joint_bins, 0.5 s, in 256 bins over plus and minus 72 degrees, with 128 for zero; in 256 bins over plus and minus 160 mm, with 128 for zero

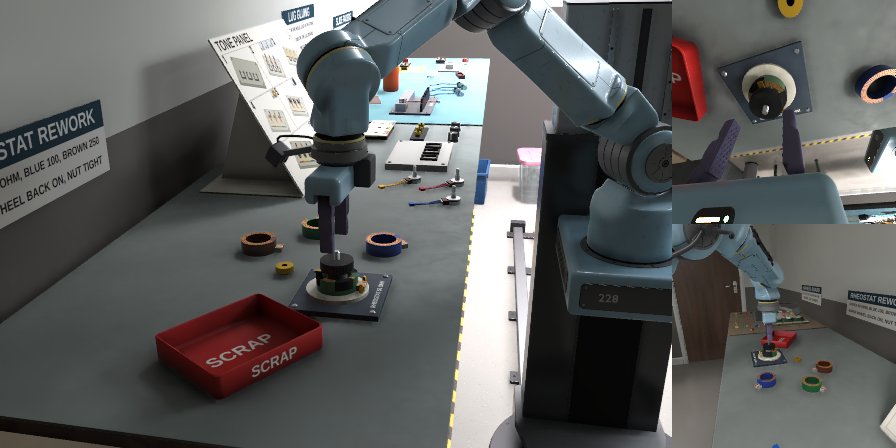R joints 68 44 39 76 -52 82 -137, 469 -435 88, 0 -1 -100, -100 6 0, 53. Torso joints 429. Camera 1278 -253 405, -91 -21 -35, -22 98 -2

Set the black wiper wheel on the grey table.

127 131 127 132 128 120 133 176 128
